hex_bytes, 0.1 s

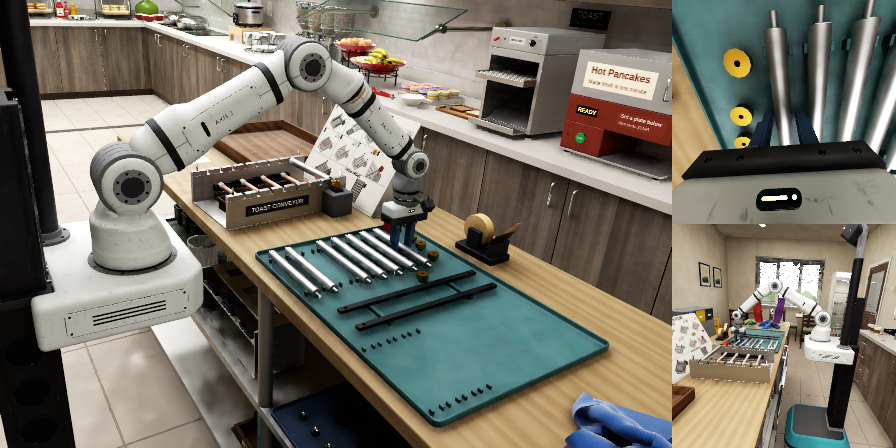R 200 617 1317, 0 100 0, -84 0 -54, 32. Base. Camera 635, 2 39 92, 100 -6 0

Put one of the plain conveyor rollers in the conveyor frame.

800800800800800800FFA800800800
